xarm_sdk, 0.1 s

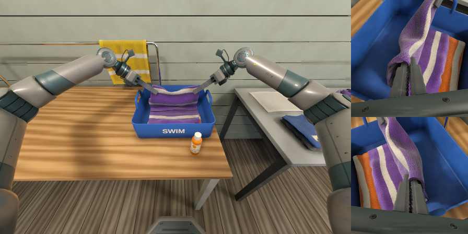R 719 -114 160, 16 69 -71, 87 -43 -22, 3. L 716 115 161, 18 -68 -71, -86 -46 22, 5. Base. Head 0 42. Camera 140 0 495, 74 0 -67, 0 -100 0
right.set_servo_cartesian([719.3, -114.5, 160.1, -162.4, -42.1, 51.7])
right.set_gripper_position(19)
left.set_servo_cartesian([715.8, 114.7, 160.7, 162.5, -41.9, -49.9])
left.set_gripper_position(33)
base.move(0.0, 0.0, 0.0)
head.move(-0.1, 42.1)

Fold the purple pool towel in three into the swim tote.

right.set_servo_cartesian([701.8, -115.5, 160.7, -161.4, -40.9, 50.2])
right.set_gripper_position(2)
left.set_servo_cartesian([698.2, 114.7, 161.4, 161.6, -40.7, -48.4])
left.set_gripper_position(27)
base.move(0.0, 0.2, 0.0)
